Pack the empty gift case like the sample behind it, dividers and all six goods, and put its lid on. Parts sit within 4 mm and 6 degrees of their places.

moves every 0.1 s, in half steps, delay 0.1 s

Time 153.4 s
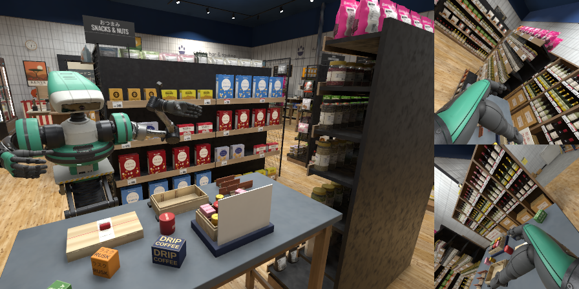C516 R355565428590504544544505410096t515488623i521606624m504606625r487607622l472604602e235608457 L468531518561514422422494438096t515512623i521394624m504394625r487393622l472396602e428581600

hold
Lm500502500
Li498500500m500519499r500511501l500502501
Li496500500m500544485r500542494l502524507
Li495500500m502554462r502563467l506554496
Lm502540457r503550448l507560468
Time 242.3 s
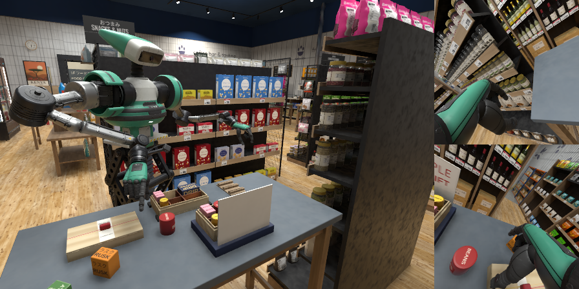C516 R437599411511597480512479403070t515489623i515605624m506544574r490540566l479540559e357518415 L546586577530594484417534545027t515482625i515424626m506457574r490460566l479461559e441559639

R453506397503516482500
R455508397505516485500
R455510397507516485500
R455510397509514485500
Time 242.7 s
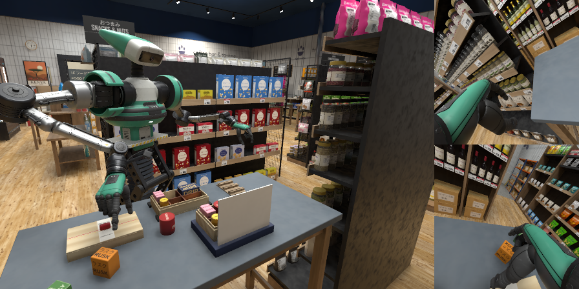C516 R426601387521596482497482402070t515489623i515605624m506544574r490540566l479540559e344516421 L546585577530594484417534545027t515482625i515424626m506457574r490460566l479461559e441559639

R455512397511514486500
R455514397511514488500
R455514397511514488500
R453516397511514488500
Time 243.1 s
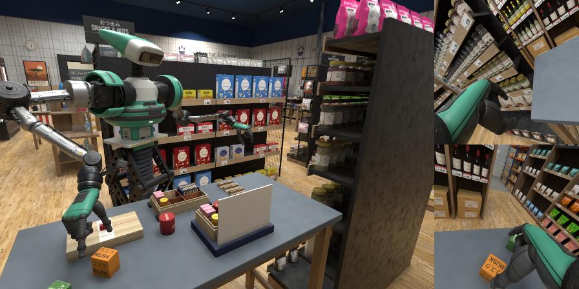C516 R418604369527595486487489401070t515489623i515605624m506544574r490540566l479540559e340515423 L546585577530594484417534545027t515482625i515424626m506457574r490460566l479461559e441559639

R455514397511516486500
R461512409509514487500
R466510424506510489500
R477508451503508493500
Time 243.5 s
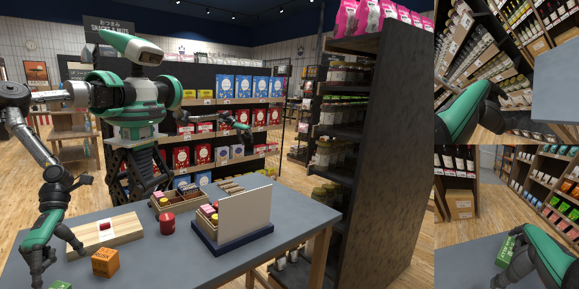C516 R409607349535593490477498403070t515489623i515605624m506544574r490540566l479540559e343516421 L546585577530594484417534545027t515482625i515424626m506457574r490460566l479461559e441559639

R488502477
hold
hold
hold
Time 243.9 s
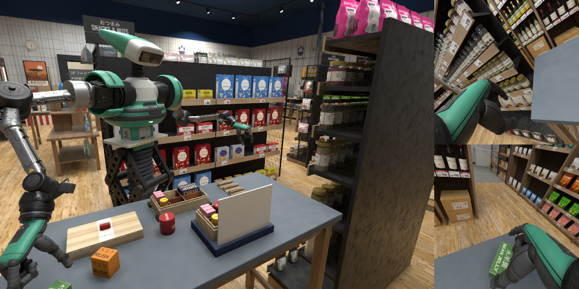C516 R407608345537592490474500403070t515489623i515605624m506544574r490540566l479540559e344516421 L546585577530594484417534545027t515482625i515424626m506457574r490460566l479461559e441559639

hold
hold
hold
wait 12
R495514503500502500500
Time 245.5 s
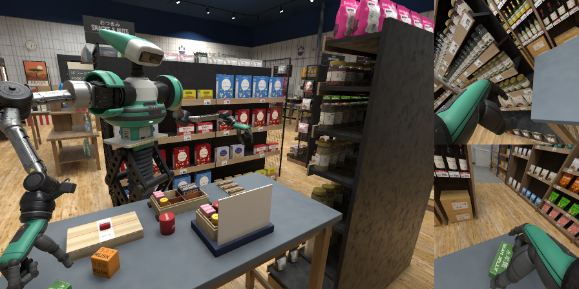C516 R407608345537592490474500403070t515489623i515605624m506544574r490540566l479540559e344516421 L546585577530594484417534545027t515482625i515424626m506457574r490460566l479461559e441559639

R489526504500504502500
R489532504502504502500
R494530501
R500530502
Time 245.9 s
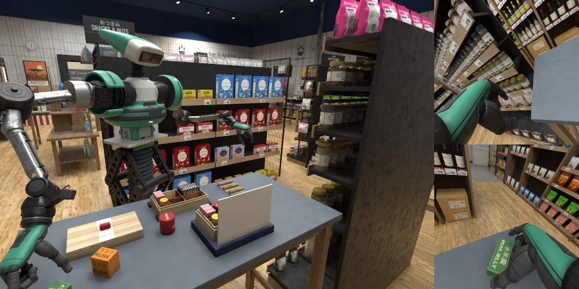C516 R406614345536593490472500404070t515489623i515605624m506544574r490540566l479540559e346517419 L546585577530594484417534545027t515482625i515424626m506457574r490460566l479461559e441559639

R500526500
R500516500
hold
hold
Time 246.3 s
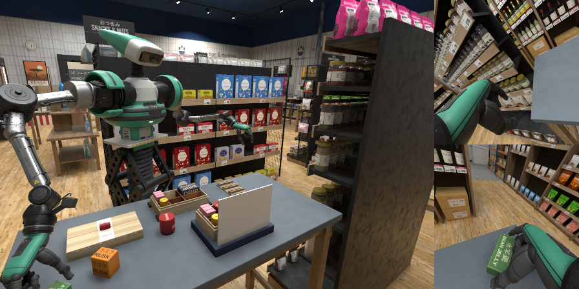C516 R406617345536593490472500404070t515489623i515605624m506544574r490540566l479540559e349518418 L546585577530594484417534545027t515482625i515424626m506457574r490460566l479461559e441559639

Rt500509502i500492502
Rt500511502i500489502
hold
Rt500505500i499500500
Rt500508501i500492501m500500499r500500499
